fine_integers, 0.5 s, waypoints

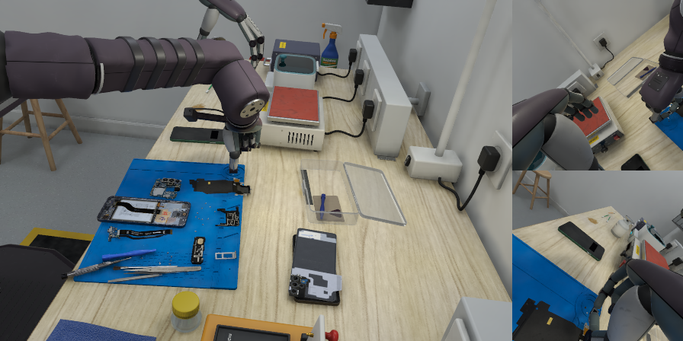R 689 84 26, 1 2 -100, -10 100 2, 0, tips 17 29 122, 17 51 123, 7 37 66, -9 37 57, -23 36 52. L 637 229 212, 0 0 -100, -100 0 0, 114, tips 15 24 137, 21 -109 141, 4 -109 140, -13 -110 136, -28 -111 118. Camera 788 -690 513, -5 84 -53, 99 11 7
68874,8352,2556,-1495,31232,375,0,1668,2901,12209,1697,5112,12316,707,3673,6586,-886,3671,5705,-2276,3604,5163,63738,22890,21181,22196,-22201,-19,11420,1505,2439,13741,2105,-10925,14062,398,-10933,14050,-1253,-11001,13594,-2802,-11109,11814

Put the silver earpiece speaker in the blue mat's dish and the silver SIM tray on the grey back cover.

68918,10071,215,-1500,31271,362,25,1749,3595,11890,1796,4495,11933,707,3676,6577,-884,3675,5698,-2277,3611,5165,63744,22875,21212,22192,-22226,-12,11420,1505,2439,13741,2105,-10925,14062,398,-10933,14050,-1254,-11001,13594,-2802,-11109,11814
